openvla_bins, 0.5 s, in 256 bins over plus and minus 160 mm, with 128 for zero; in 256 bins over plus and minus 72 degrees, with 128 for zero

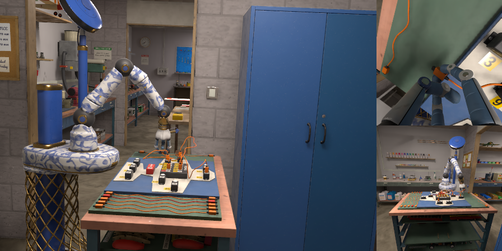R -149 151 2142, -6 91 41, 0 41 -91, 22, tips 0 28 102, 13 3 147, -14 1 148. Base. Camera 555, 4 -99 -15

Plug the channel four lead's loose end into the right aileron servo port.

139 64 67 108 129 128 13 128 128 128 128 128 128 128 128 128 128 128 128
